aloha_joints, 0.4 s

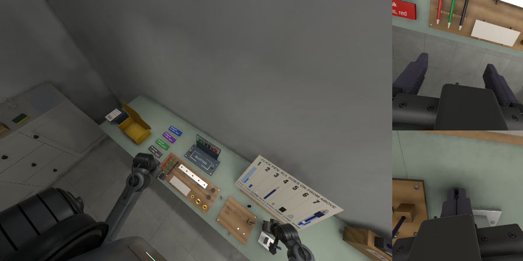R joints -5 18 5 76 -47 -64 30, 353 -360 20, 0 0 -100, 19 -98 0, 6. L joints -32 -4 10 132 15 -99 -25, 234 315 211, 0 0 -100, 0 -100 0, 94. Torso joints 693. Base. Camera 216 37 970, 42 28 -86, 55 -84 0
[-0.566, -0.062, 0.176, 2.296, 0.263, -1.734, -0.442, 1.00, -0.088, 0.318, 0.086, 1.322, -0.829, -1.121, 0.521, 0.06, 0.693, 0.000, 0.000, 0.000]

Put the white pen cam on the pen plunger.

[-0.566, -0.062, 0.176, 2.296, 0.264, -1.734, -0.442, 1.00, -0.088, 0.317, 0.086, 1.322, -0.829, -1.122, 0.521, 0.07, 0.693, 0.000, 0.000, 0.000]
